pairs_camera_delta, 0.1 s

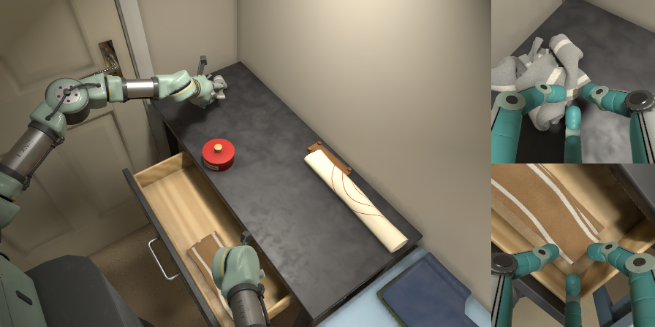R -14 295 885, 1 43 90, 76 58 -29, 36, tips 0 -26 147, 22 13 147, -22 13 147. L -118 -244 1224, 28 -14 95, 93 -21 -30, 19, tips 0 19 145, 15 -9 143, -14 -8 144. Base. Camera 1732, 2 -60 -80

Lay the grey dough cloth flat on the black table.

R: rotation rx=+0.0 ry=+0.0 rz=+0.0 grip=-1 thumb thumb_x=+0 thumb_y=+1 thumb_z=+0 index index_x=+0 index_y=-1 index_z=+0 middle middle_x=+0 middle_y=+0 middle_z=+0 | L: position x=+6 y=-1 z=+19 rotation rx=+0.2 ry=-0.2 rz=-0.2 grip=+13 thumb thumb_x=+0 thumb_y=+4 thumb_z=+3 index index_x=+6 index_y=-4 index_z=+3 middle middle_x=-7 middle_y=-4 middle_z=+3 | base forward=+0 left=+0 turn_left=+0.0
